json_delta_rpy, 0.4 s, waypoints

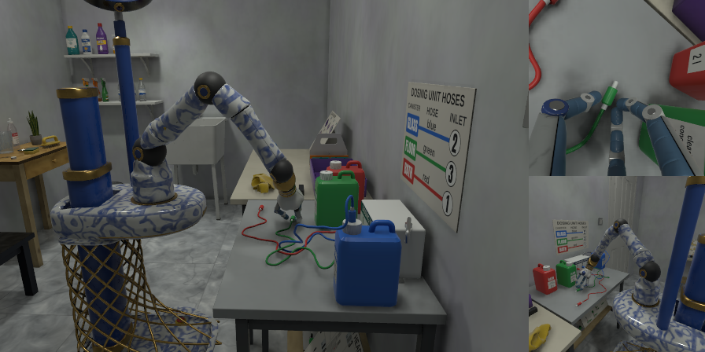R 559 27 28, 19 55 -81, 98 -15 13, 18, tips 0 -34 146, 8 4 147, -7 4 147. Base. Camera 531 -1224 529, -6 96 -27, 100 6 -2

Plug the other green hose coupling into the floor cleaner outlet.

{"arm": {"position": {"x": 3.2, "y": 9.3, "z": -11.7}, "rotation": {"roll": 0.0, "pitch": -0.2, "yaw": -0.1}, "thumb": {"thumb_x": 0.0, "thumb_y": 0.1, "thumb_z": 0.0}, "index": {"index_x": -0.3, "index_y": 0.5, "index_z": 0.4}, "middle": {"middle_x": 0.7, "middle_y": -0.3, "middle_z": -0.4}}, "base": {"forward": 0.2, "left": -0.1, "turn_left": 0.0}}
